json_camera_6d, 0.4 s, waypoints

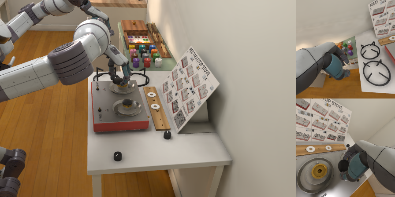R -141 -93 1391, -6 85 52, 80 35 -48, 50, tips 21 21 153, 34 91 155, 9 91 155. L -273 -365 1658, -7 84 54, -86 22 -45, 24, tips 21 -36 153, 34 -80 154, 9 -80 155. Base. Camera 843, 8 -84 -53
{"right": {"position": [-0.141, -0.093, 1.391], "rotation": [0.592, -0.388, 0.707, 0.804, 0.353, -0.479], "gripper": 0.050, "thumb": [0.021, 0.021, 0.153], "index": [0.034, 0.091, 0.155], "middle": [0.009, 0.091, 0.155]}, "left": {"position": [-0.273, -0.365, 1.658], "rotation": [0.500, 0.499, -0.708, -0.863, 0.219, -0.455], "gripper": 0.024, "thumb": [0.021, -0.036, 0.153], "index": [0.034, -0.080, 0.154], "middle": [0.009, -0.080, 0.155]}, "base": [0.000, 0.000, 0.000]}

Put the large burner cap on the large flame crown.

{"right": {"position": [-0.132, -0.113, 1.470], "rotation": [0.632, -0.375, 0.678, 0.773, 0.365, -0.519], "gripper": 0.035, "thumb": [0.023, 0.035, 0.151], "index": [0.033, 0.084, 0.154], "middle": [0.009, 0.084, 0.153]}, "left": {"position": [-0.274, -0.365, 1.658], "rotation": [0.500, 0.498, -0.709, -0.863, 0.219, -0.455], "gripper": 0.024, "thumb": [0.021, -0.036, 0.153], "index": [0.034, -0.080, 0.155], "middle": [0.009, -0.080, 0.155]}, "base": [0.000, 0.000, 0.000]}
